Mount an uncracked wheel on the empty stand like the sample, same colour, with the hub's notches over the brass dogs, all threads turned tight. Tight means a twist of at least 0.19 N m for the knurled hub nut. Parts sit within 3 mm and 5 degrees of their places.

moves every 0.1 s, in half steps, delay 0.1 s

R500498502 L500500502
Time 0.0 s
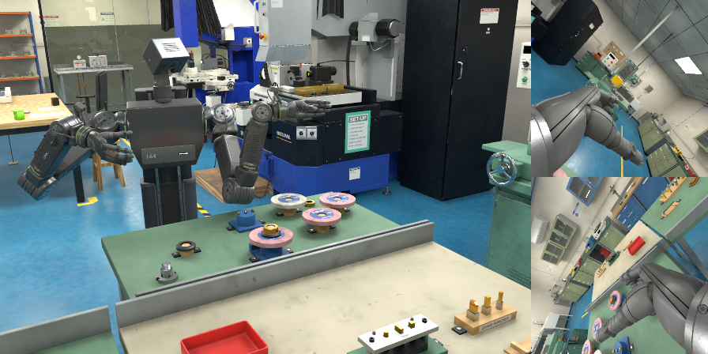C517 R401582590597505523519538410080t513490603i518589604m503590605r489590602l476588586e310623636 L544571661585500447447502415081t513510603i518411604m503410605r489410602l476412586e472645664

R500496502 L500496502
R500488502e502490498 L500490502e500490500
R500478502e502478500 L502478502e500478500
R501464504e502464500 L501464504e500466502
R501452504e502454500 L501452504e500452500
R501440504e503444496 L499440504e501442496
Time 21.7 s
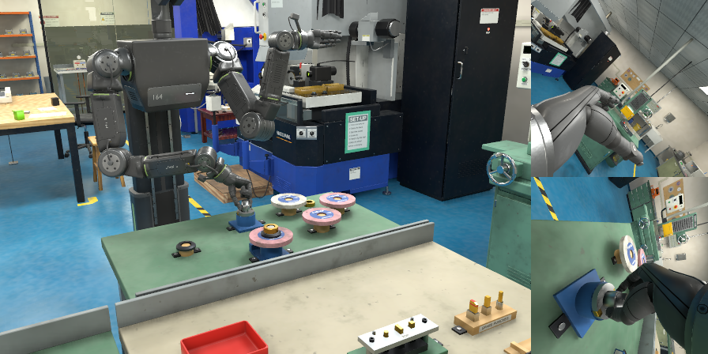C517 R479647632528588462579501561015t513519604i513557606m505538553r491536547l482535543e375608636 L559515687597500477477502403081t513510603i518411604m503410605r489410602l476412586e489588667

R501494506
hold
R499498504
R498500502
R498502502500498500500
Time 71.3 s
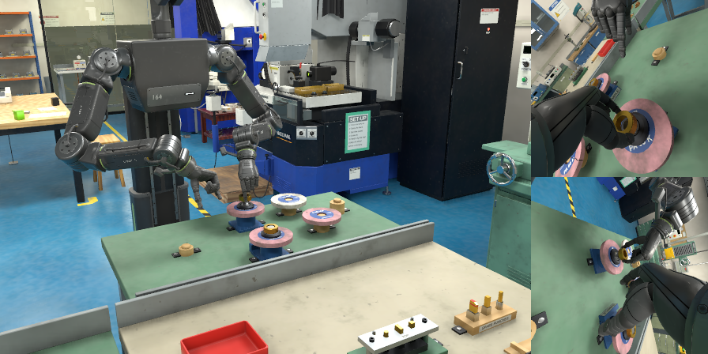C517 R455628595533592476558500581050t512496604i513582605m505536562r491534555l482533550e358591604 L479638631501600500492500600022t513485605i513438605m505462553r491465547l482465543e498597727

L498514502
hold
hold
hold
L500500502502508500500
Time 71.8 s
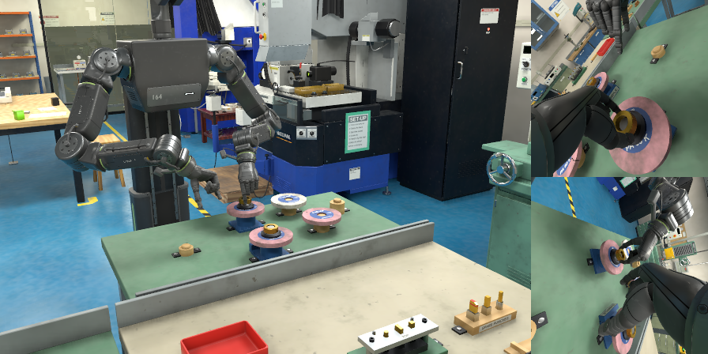C517 R455628595533591476558500581050t512496604i513582605m505536562r491534555l482533550e358591604 L479640631501600499492501600022t513485605i512438605m505462553r491465547l482465543e498598727

L499498504502522502500
L499498504502558502500
L497498504500594502500
L499498504500620500500
L499498504500632502500
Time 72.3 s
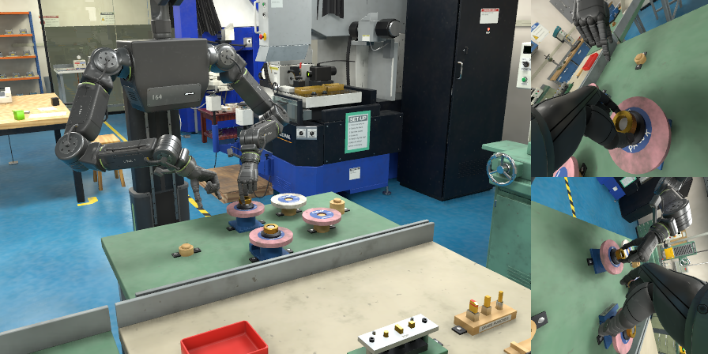C517 R455628595533591476558500581050t512496604i513582605m505536562r491534555l482533550e358591604 L479640632501600500525499597022t513485604i512438605m505462553r491465547l482465543e505593725

L502498502500636502500
L502498502500638502500
L500498502500638502500
L498498502500640502500e503486387
L498498502500640502500e505466372
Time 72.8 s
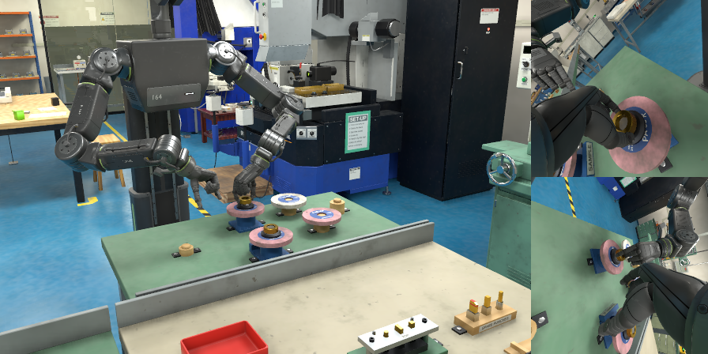C517 R454628595533591476558500581050t512496604i513582605m505536562r491534555l482533550e357591604 L479641632501600500592499539022t513484604i512437605m505462553r491465547l482465543e518582711

L498498502500642502500e507442358
L498498502502640502500e504422349
L498498502502634500500t500482496r500499500e494416352
L500498502502596498500e491434390
L502498502500556498500
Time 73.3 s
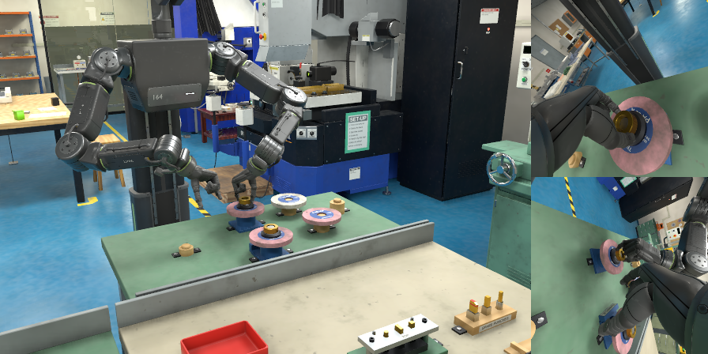C517 R455628595533592476558500581050t512496604i513582605m505536562r491534555l482533550e358591604 L479641632499600500585500448023t514486605i512438605m505462553r491464547l482465543e519572685

hold
hold
hold
hold
L500500500500494500500t500490498i502509498
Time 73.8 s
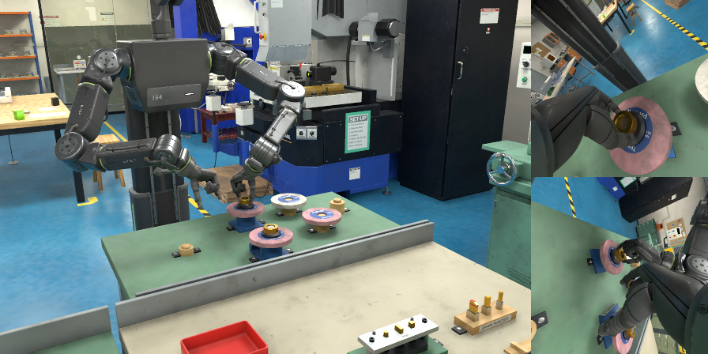C517 R455628595533591476558500581050t512496604i513582605m505536562r491534555l482533550e357591604 L479640632500600500576500435023t513485605i512438605m505462553r491464547l482465543e518566677

L498498500500482500500t501500500i500501500e506488501
L500500502500450500500t500501500i500499500e522476519
L500498502500414500500t500502500
L500500502500388500500t500502500i500499500
L500498502500374500500t501503500i500498500e541490588
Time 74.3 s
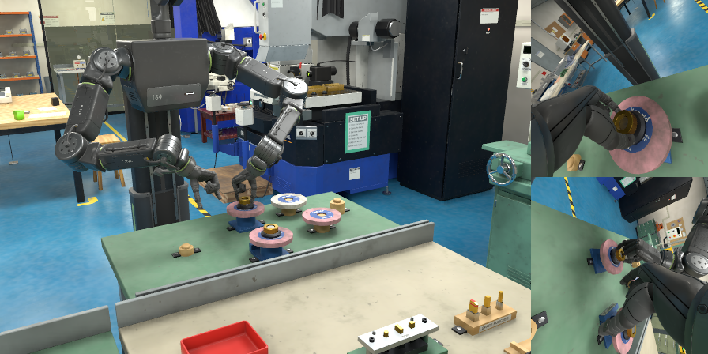C517 R455628595533591476558500581050t512496604i513582605m505536562r491534555l482533550e357591604 L479641632500600500591500459026t513487604i512436605m505462553r491464547l482465543e521564680

L500498502500370500500t500505500i500494500m500501503r500501503l500501503
L499498504500368502500t500503500m500501506
L499498504498370502500i500497500m500501506r500502504l501502505
L497498504498372502500m500500505r500501504l500500503
L494496503498374502500m500500503r500501504l500500502e501524579
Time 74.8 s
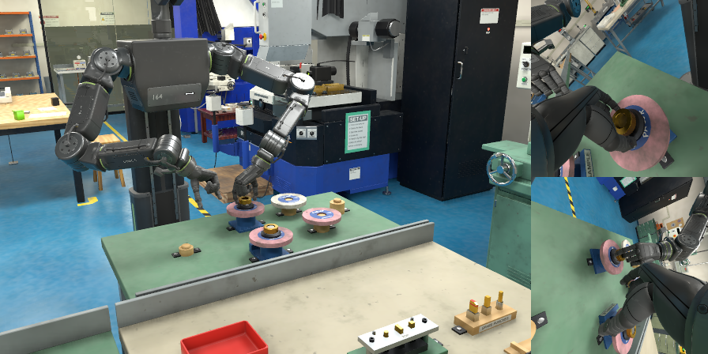C517 R455628595533592476558500581050t512496604i513582605m505536562r491534555l482533550e357591604 L480641632502600501590498544032t513491605i512430606m505464559r491466551l482467547e528562697

L490496503497376504500m500500502r500500504l500500501
L492496501496374503500r500500502l500500501
L498496498494370501500m500500501r500500501
L503494496494366499500l501500501
L503494496496366497500
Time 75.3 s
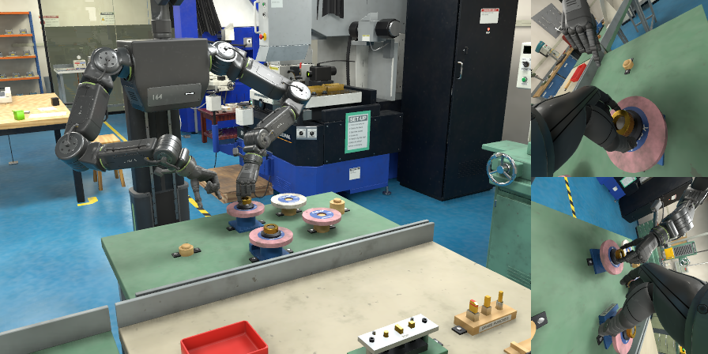C517 R455628595533592476558500581050t512496604i513582605m505536562r491534555l482533550e357591604 L478641632499600502526498596032t513491604i512430606m505464562r491466555l481466549e525571712

L502494498496396497500e446572511
L502496500496436497500l500501501
hold
hold
hold
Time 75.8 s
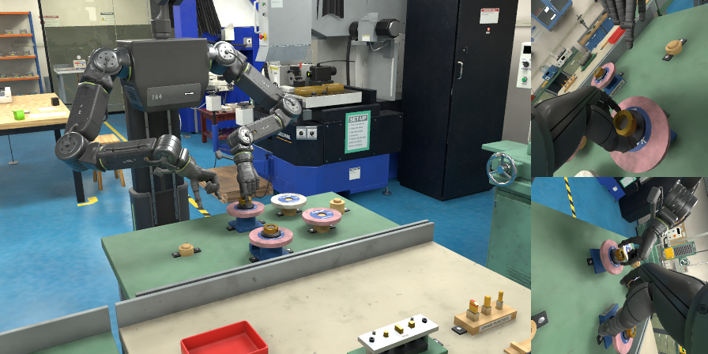C517 R455628595533592476558500581050t512496604i513582605m505536562r491534555l482533550e358591604 L479640632500600500472500596032t513491604i512430606m505464562r492467555l482467550e516584716

hold
Lt499495500i500504500
hold
L498500500500502500500t500495500i500505500
Lt500496500i500505500
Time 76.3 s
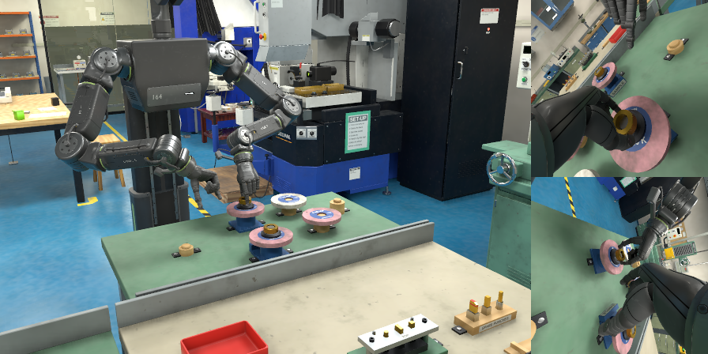C517 R455628595533591476558500581050t512496604i513582605m505536562r491534555l482533550e358591604 L479640632500600500472500596026t512487605i512433606m505464562r492467555l482467550e516584716

L498500502500504500500t500496500i500505500
L498498502500506500500t500498500
L500498502500512500500t501491498i502510498m500500499r500500499l500500499
L500498502500526500500t501484497i502517496m500500497r500500497l501500498
L498500502500560500500t501482496i502518495
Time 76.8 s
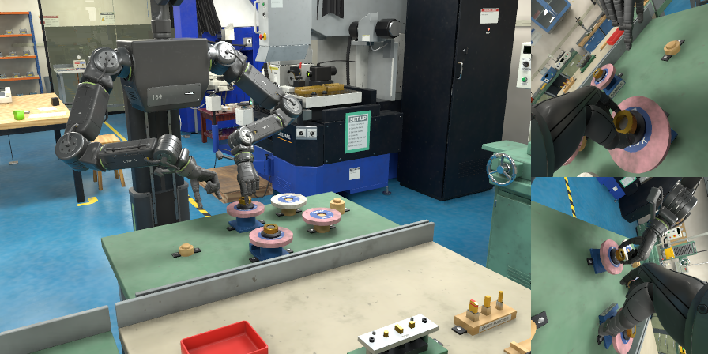C517 R455628595533592476558500581050t512496604i513582605m505536562r491534555l482533550e358591604 L479640632500600500476500597023t513485604i513436605m505464562r492467555l482467549e516583716

L497500504500594500500t501481496i502519496m500500497l501499498
L497500504500620500500m500500497r500500498l501500498
L497498504500630502500r500500498l500500498
L500498502500630502500t502483496m500500497r500500498l500500498
L502498500500626502500
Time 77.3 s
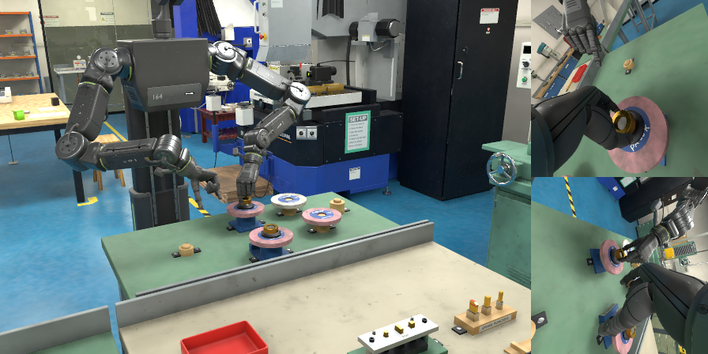C517 R455628595533592476558500581050t512496604i513582605m505536562r491534555l482533550e358591604 L478641632500600501543499590022t511484604i511436605m505464557r492467551l482467546e524572712

L504498499498626500500m500500498r500500498l500499498
L502498498498628502500
L500498500500634502500m500499498r500499498e481500413
L498496500499638504500
L496498499501640504500t498484496i503520495l500499499
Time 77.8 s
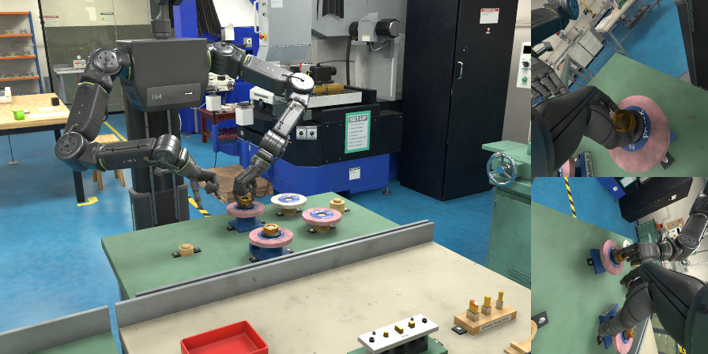C517 R454628595533591476558500581050t512496604i513582605m505536562r491534555l482533550e357591604 L479641632502600500597498525022t515483604i512436605m505463554r492466548l482466544e528562697

L496498499502636502500e457506397
L496496501502604502500
L496496501502564500500t497483496r500499499
hold
hold
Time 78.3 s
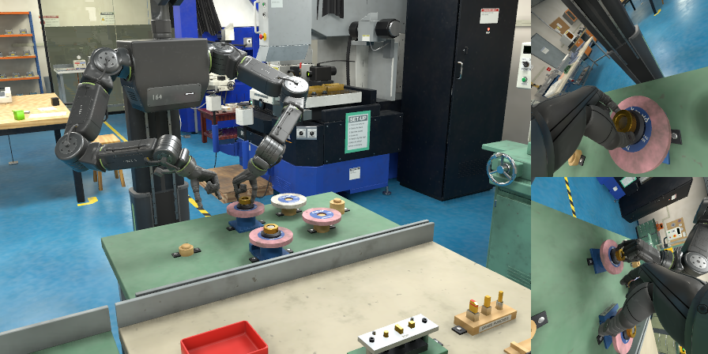C517 R455628595533592476558500581050t512496604i513582605m505536562r491534555l482533550e358591604 L479641632500600500589500455022t514484604i512437605m505463553r492465547l482465543e522563680

hold
hold
L496498501500496500500t499489498i502512498r500499500
L498498502500482500500t500498500i500502500r500499500
L498498502500444500500t500501500i500499500r500501500
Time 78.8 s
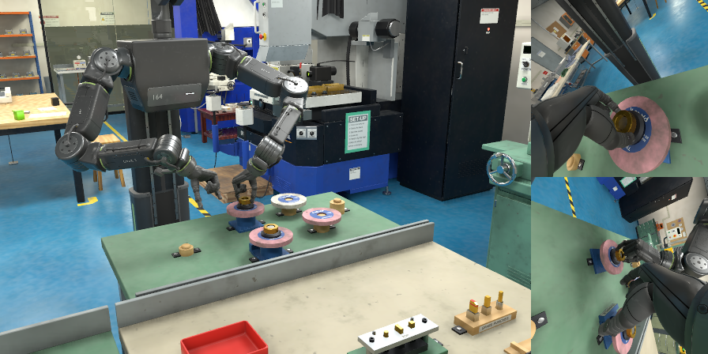C517 R455628595533592476558500581050t512496604i513582605m505536562r491534555l482533550e357591604 L479641632500600500589500454023t513485604i513436605m505463553r492464547l482465543e521563679

L498498502500404500500t500501500i499498500r500501500e533496573
L498500502500372500500t500501500
L499500504500358500500t500502500i500497500
L501500504500356500500t500505500i500496500m500501503r500500502l500501502
L497498504500362502500t500504500m500500505r500501503l501502503
